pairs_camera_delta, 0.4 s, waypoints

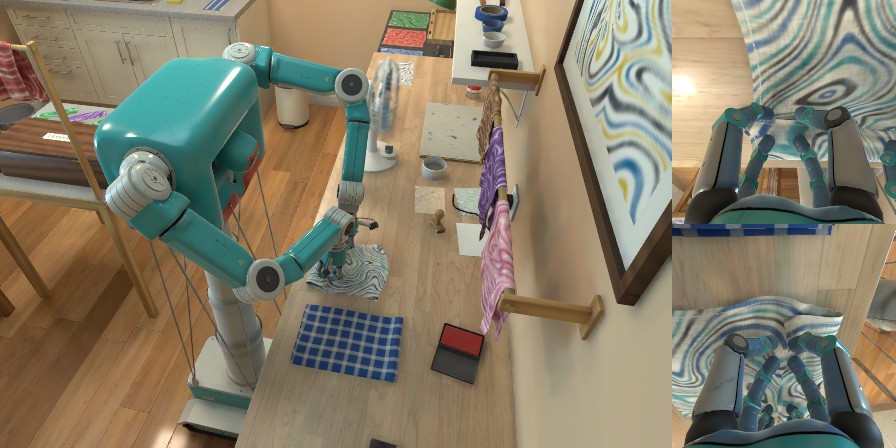R -18 145 1408, -11 70 70, -53 -64 55, 19, tips 0 -17 122, 15 0 121, 0 15 120, -15 0 121. L 16 61 1504, -12 70 70, 54 64 -55, 35, tips 0 24 123, 24 0 123, 0 -24 123, -24 0 123. Base. Camera 2011, -1 -73 -69

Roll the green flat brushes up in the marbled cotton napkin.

R: position x=+17 y=+0 z=-5 rotation rx=-0.6 ry=+1.8 rz=-1.9 grip=+24 thumb thumb_x=+0 thumb_y=-12 thumb_z=+2 index index_x=+14 index_y=+0 index_z=+2 middle middle_x=+0 middle_y=+15 middle_z=+2 ring ring_x=-14 ring_y=+0 ring_z=+2 | L: position x=+17 y=-2 z=-6 rotation rx=-0.5 ry=+1.7 rz=-1.9 grip=+10 thumb thumb_x=+0 thumb_y=+6 thumb_z=+0 index index_x=+7 index_y=+0 index_z=+0 middle middle_x=+0 middle_y=-7 middle_z=+0 ring ring_x=-7 ring_y=+0 ring_z=+0 | base forward=+0 left=+0 turn_left=+0.0
